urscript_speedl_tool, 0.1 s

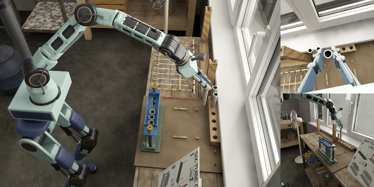R 260 930 885, 62 78 -2, -4 0 -100, 26. Base. Camera 2017, -3 74 67, 100 4 0

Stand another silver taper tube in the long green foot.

speedl(in_tool([-0.115, 0.036, -0.191, -0.03, -0.01, 0.05]), a=5)
rq_move(221)
set_base([0.000, 0.000, 0.00])
